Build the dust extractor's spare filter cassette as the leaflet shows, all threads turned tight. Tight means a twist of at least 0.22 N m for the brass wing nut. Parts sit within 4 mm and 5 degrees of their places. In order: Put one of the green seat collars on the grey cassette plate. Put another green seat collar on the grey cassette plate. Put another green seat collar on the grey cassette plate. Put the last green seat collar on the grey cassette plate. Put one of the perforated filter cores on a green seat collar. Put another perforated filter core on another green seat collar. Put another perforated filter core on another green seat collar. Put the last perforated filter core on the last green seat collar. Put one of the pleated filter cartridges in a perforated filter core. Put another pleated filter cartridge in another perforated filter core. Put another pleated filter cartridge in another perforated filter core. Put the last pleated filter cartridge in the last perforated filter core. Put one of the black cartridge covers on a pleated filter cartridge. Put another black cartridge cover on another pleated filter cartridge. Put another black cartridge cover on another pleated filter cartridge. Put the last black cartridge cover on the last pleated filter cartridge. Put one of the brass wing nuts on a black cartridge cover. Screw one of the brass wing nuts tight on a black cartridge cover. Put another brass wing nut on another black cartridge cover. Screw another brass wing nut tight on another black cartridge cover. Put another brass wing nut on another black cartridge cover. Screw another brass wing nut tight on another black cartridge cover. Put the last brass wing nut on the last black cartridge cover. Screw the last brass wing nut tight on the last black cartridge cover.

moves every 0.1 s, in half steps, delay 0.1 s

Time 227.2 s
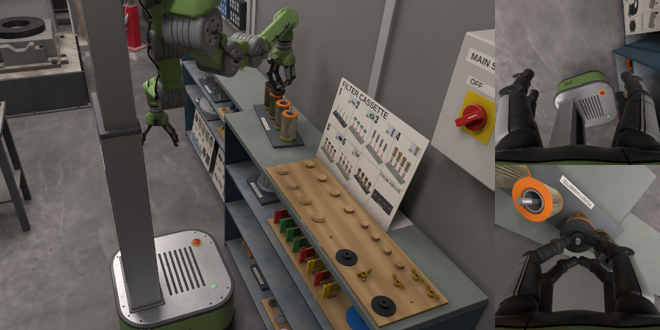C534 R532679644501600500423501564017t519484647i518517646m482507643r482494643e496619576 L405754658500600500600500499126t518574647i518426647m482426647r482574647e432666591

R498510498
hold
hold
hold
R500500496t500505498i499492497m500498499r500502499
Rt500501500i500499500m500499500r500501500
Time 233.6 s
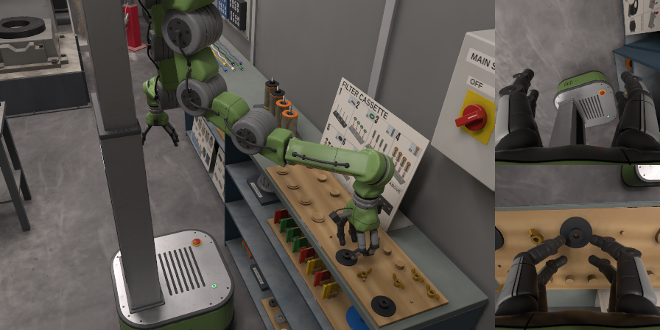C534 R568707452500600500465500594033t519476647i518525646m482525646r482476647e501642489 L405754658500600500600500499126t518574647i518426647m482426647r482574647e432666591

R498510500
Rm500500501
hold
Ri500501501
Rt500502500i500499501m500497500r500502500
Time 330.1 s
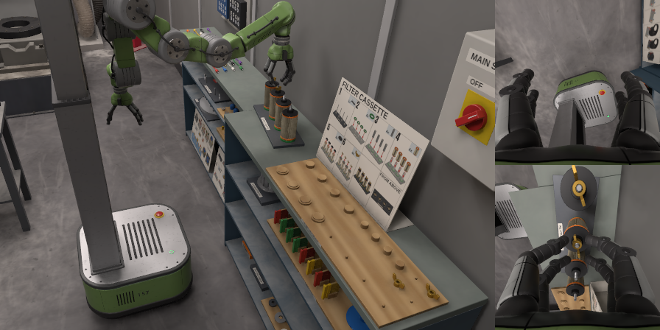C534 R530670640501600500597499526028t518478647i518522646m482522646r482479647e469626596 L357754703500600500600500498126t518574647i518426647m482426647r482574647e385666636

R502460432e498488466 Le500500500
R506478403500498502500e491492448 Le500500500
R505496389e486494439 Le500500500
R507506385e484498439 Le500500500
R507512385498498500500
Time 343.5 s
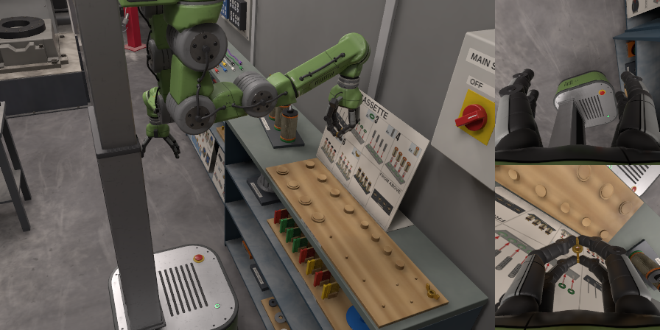C534 R568665534500600499418500558000t518493646i518507646m482508646r482493646e500622503 L409754635500600500600500499126t518574647i518426647m482426647r482574647e436666568

hold
hold
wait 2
R498498496
hold
hold
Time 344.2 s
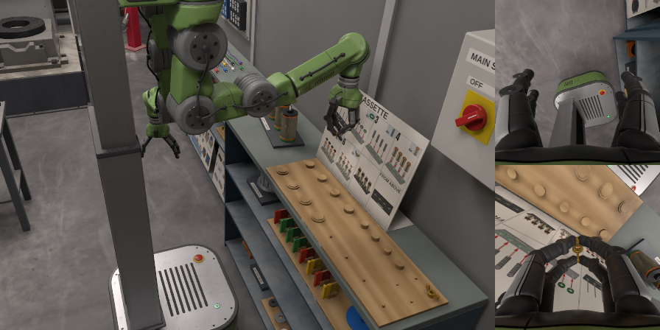C534 R568665534500600500419500558000t518493646i518507646m482508646r482493646e500622503 L409754635500600500600500499126t518574647i518426647m482426647r482574647e436666568

R500500498
hold
hold
R498498498 B499503500
B496511500
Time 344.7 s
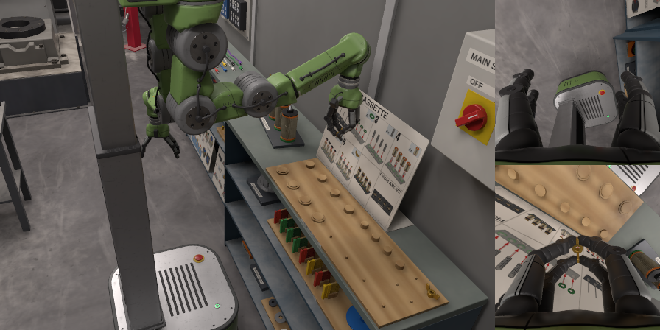C534 R568665534500600500419500558000t518493646i518507646m482508646r482493646e500622504 L409754635500600500600500499126t518574647i518426647m482426647r482574647e436666568

B491522500
B485534501
B481544501
B478552501
B476557501
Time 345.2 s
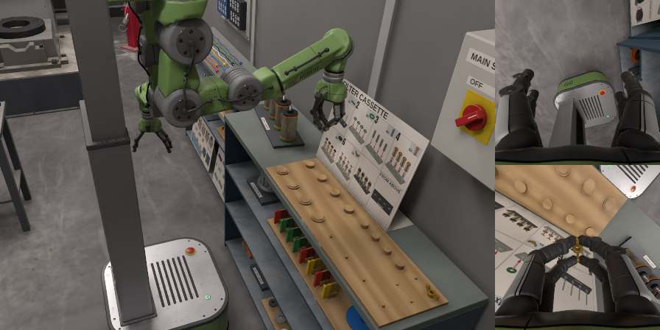C534 R556665546500600500419500558000t518493646i518507646m482508646r482493646e490622514 L397754647500600500600500499126t518574647i518426647m482426647r482574647e427666578

B474561502
B475560502
B476558501
B478552501
B481545501
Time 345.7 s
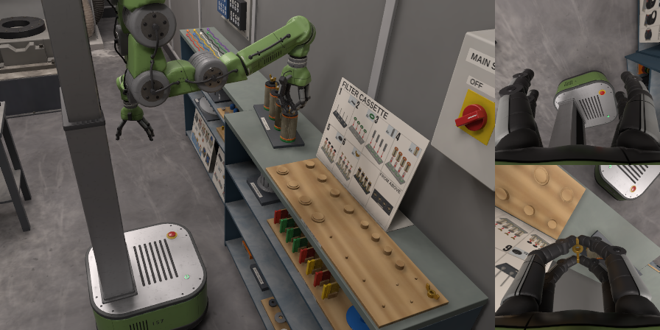C534 R531665574500600500418500558000t518493646i518507646m482508646r482493646e464622542 L372755673500600500600500499126t518574647i518426647m482426647r482574647e400666606

B485535501
B490524500
B495512500
hold
hold
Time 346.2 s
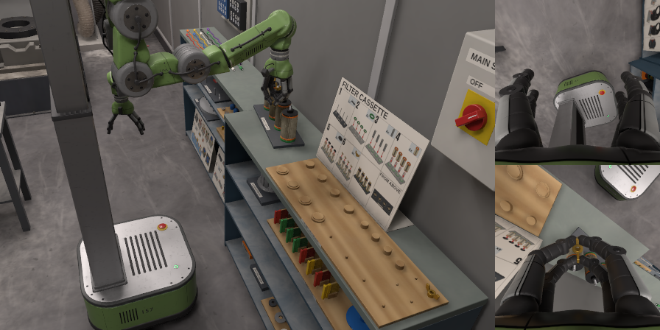C534 R523664583500600500418501557000t518493646i518507646m482508646r482493646e456622551 L363755682501600500600499499126t518574647i518426647m482426647r482574647e392666614

hold
hold
hold
hold
hold
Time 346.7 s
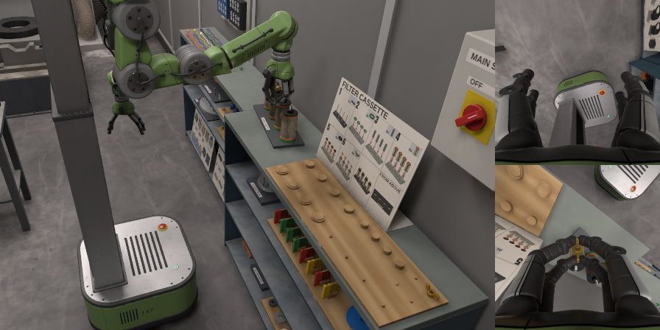C534 R523665583500600500418500557000t518493646i518507646m482508646r482493646e456622551 L364754682500600500600500499126t518574647i518426647m482426647r482574647e392666615

hold
R511500515
R520500537
R534502564
R545506583
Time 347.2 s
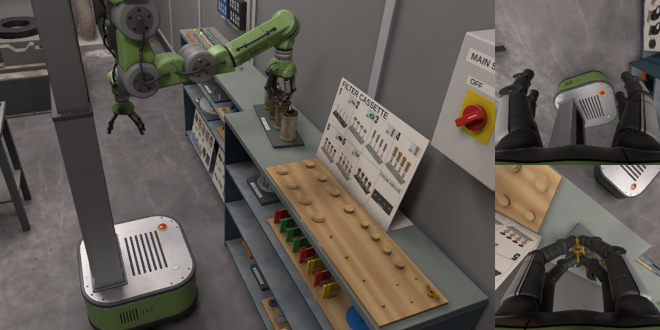C534 R528665590500600500418500557000t518493646i518507646m482508646r482493646e461621556 L364754682500600500600500499126t518574647i518426647m482426647r482574647e392666615

R552506597
R552504599
R548504587
R541502574
R527502550
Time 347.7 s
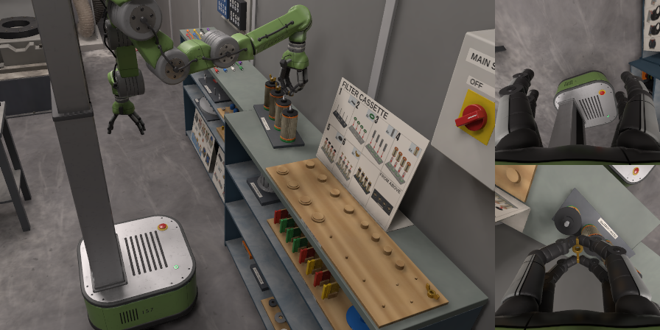C534 R541667613499600499418500557000t518493646i518507646m482508646r482493646e477615571 L364754682500600500600500499126t518574647i518426647m482426647r482574647e392666615

R516498531
R505500514
hold
hold
hold
